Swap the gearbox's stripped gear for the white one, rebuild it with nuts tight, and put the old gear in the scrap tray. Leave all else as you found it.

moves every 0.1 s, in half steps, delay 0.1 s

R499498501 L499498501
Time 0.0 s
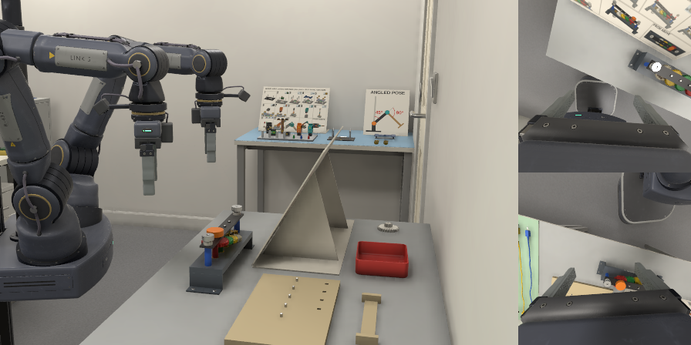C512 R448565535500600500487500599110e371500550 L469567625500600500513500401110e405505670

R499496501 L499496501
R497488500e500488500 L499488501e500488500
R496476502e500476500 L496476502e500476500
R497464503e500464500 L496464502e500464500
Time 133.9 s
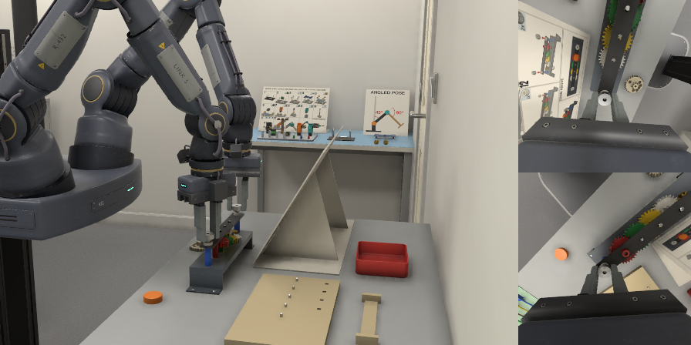C512 R475592539500600500580500559023e436470516 L487592593500600501402500517023e462468628

R499500501500612500500 L499500499500612500500
R499500501499604501510e502494537 L499500499500604500510
R499498501499576499508 L499498499500576500508
R499498501499544499500 L497498497499544499500
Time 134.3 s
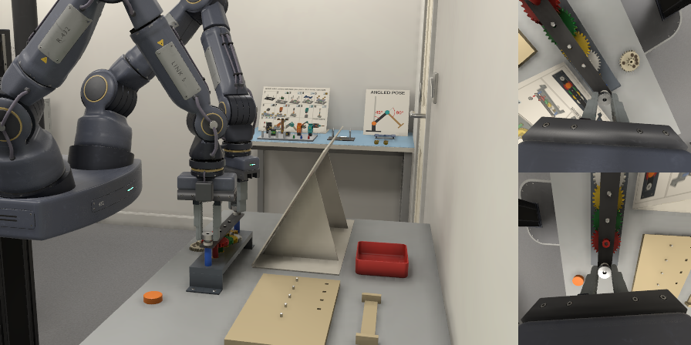C512 R475592539500600500598500480030e436467526 L487593593500600500447500585023e466472636

R499500499500520500500 L497498497500520500500
hold
hold
hold
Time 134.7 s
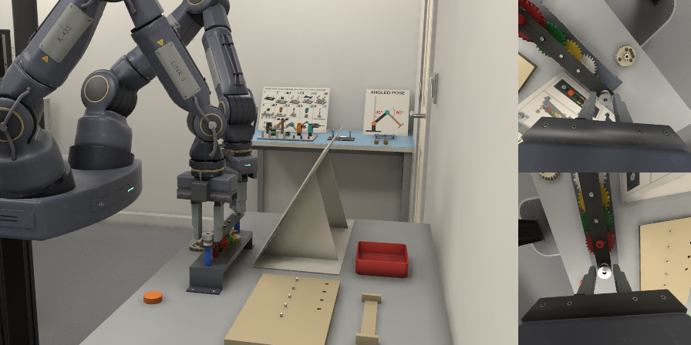C512 R475593539500600500596500471031e436467527 L487592593500600500455500589031e466472637

hold
L499500501
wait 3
R499498501500454500500 L497500500500454500500
R499498501500406500500 L497500500499408499500
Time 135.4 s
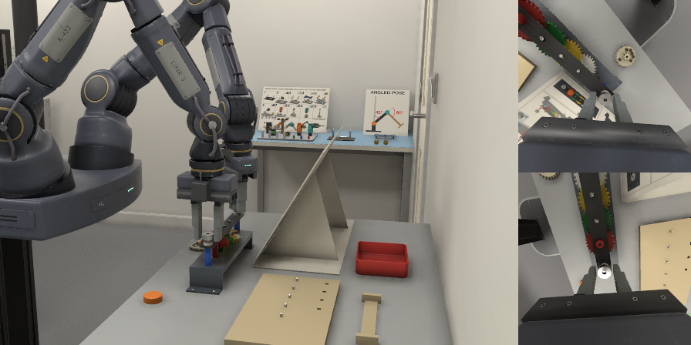C512 R475592539500600500597500475031e436467527 L487593593500600500452500588031e466472637

R499498499500386500500 L497498500499386499500
R496498499500386500500 L497498500500386500500
R497498500500388500500e501516450 L497498500500388500500
R499500501500388500500 L499498499500388500500
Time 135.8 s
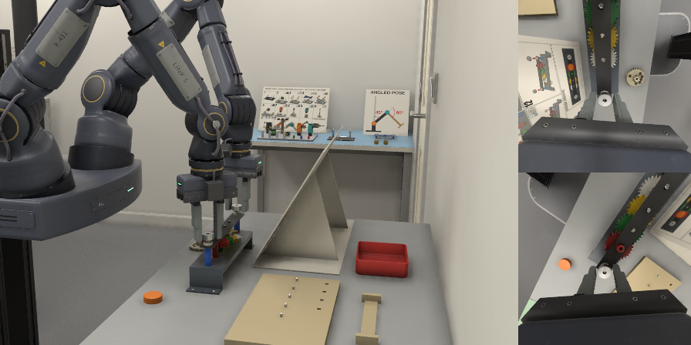C512 R475592539500600500578500563031e436469516 L487593593500600500401500514031e462468628

R500500500501388501500 L499498499500388500500
R497500500501390501500 L499500501500388500500
R497498500500390500500 L499500501500390500500
R499498501500386500500 L497498500500388500500
